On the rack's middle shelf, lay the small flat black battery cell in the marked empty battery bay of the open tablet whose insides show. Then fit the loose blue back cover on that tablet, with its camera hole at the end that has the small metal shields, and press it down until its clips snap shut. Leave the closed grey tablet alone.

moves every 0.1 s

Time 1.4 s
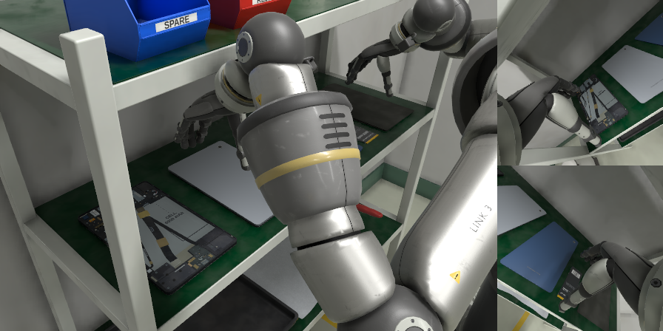C535 R564601471500600500426500567081t513490603i518589604m503590605r489590602l476588586e628588513 L488585380500600500574500433080t513510603i518411604m503410605r489410602l476412586e531592310

hold
R500501500 L500501500
R500502500e507496497 L500502500e504497498
Re513491495 Le507493497
Re516487493 Le508490496
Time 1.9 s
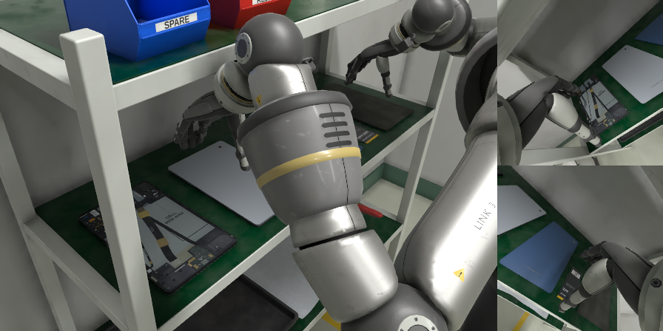C535 R564601471500600500426500567081t513490603i518589604m503590605r489590602l476588586e630586512 L488586380500600500574500433080t513510603i518411604m503410605r489410602l476412586e532591309

Re517487492 L500501500e509489496
R499501501e515487492 L499501501e508489496
R500500500e512489494 L500500500e507492497
R501499500e508492496 Le505495498
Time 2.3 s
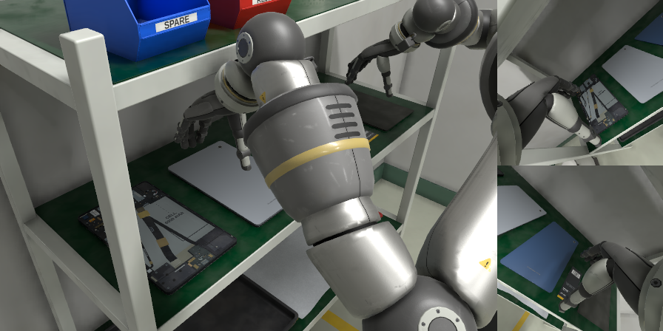C535 R564601471500600500426500567081t513490603i518589604m503590605r489590602l476588586e636580508 L488585380500600500574500433080t513510603i518411604m503410605r489410602l476412586e536586307

Re504497498
R499500500
R499500500
hold
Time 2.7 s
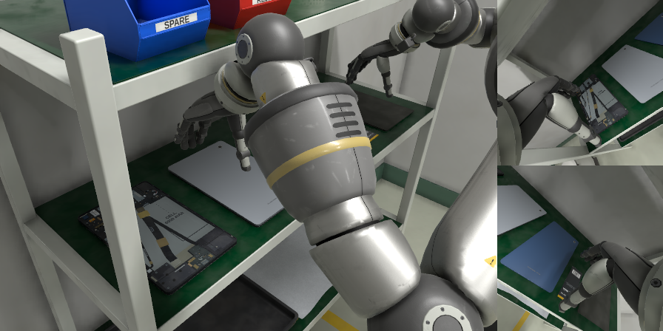C535 R564601471500600500426500567081t513490603i518589604m503590605r489590602l476588586e637579508 L488586380500600500574500433080t513510603i518411604m503410605r489410602l476412586e536586307

hold
hold
Li499500500m500504500r500501500
Li498500500m500524497r500515501l500505502
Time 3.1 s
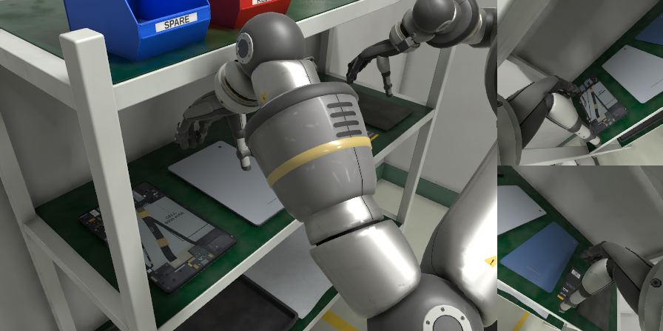C535 R564601471500600500426500567081t513490603i518589604m503590605r489590602l476588586e637579508 L488585380500600500574500433080t513510603i517411604m503413605r489411602l476412586e536586307

Li496500500m501545480r500540492l502528506
Li496500500m501545466r502553468l505550491
Lm501527462r502539454l506548467
Lm500510476l505526460
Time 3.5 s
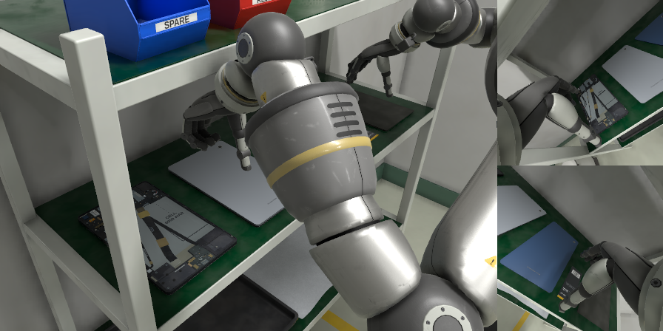C535 R564601471500600500426500567081t513490603i518589604m503590605r489590602l476588586e637579508 L488585380500600500574500433061t513510603i513412604m505462569r491466565l483467568e536586307

hold
Lm501501497
Lt500499500i500502500r500500498l500500497
R503500503 L502503504500501500500t500496501i500505501
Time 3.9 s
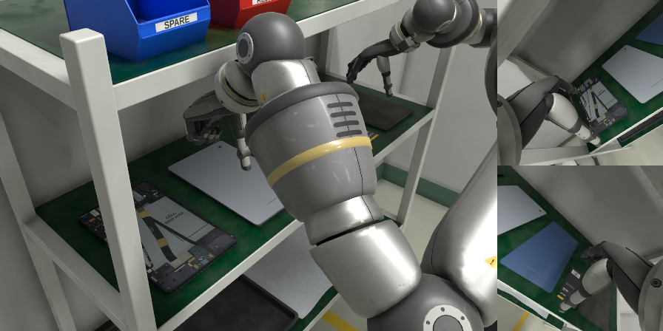C535 R564601471500600500426500567081t513490603i518589604m503590605r489590602l476588586e637579508 L488586380500600500574500432058t513510603i513415605m505464563r491467556l482467551e536586307

R506500507 L505508509500503500500t500493501i500505501
R512500513 L509514517500505500500t500492498i500503499
R517500519 L513521525500508500500t500493497
R521501524 L516526532500510500500
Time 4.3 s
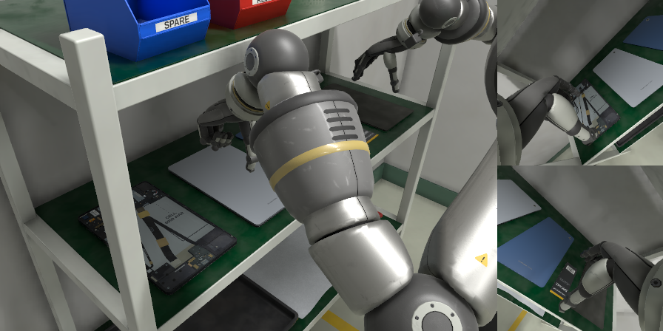C535 R570601478500600500426500567081t513490603i518589604m503590605r489590602l476588586e646578510 L492593389500600500567500426045t513500602i513421605m506464563r491467555l482467550e536587308

R524501527 L519529536500511500500t500497500i500502498
R525501529e547485504 L520531537500511500500t500488500i500512500m500500498r500499499l500499499
R525501529e547482502 L519531538501511500500t500499500i500501498m500500499r500499500l501500500
R525500529 L519531538501512500500t497503499i499497498e497521523
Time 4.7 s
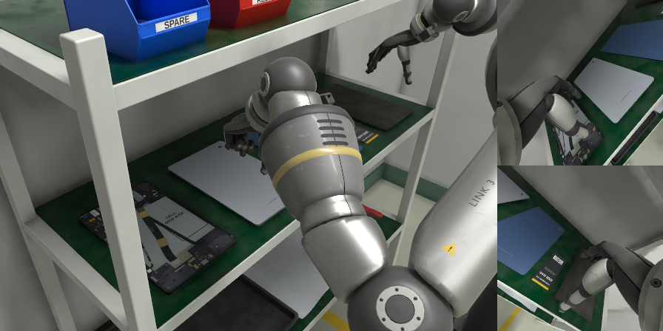C535 R581601490500600500426500567081t513490603i518589604m503590605r489590602l476588586e666572511 L501607405500600500553500415037t513495602i513426604m506464562r491466555l482467550e534591314

R525500529 L520530538500512500500t498507499e498523526
R525501529 L522525538500513500500t500504499e498521528
R525501529 L524519538500515500500i500499499e498519530
R523501527 L526514538501516500500
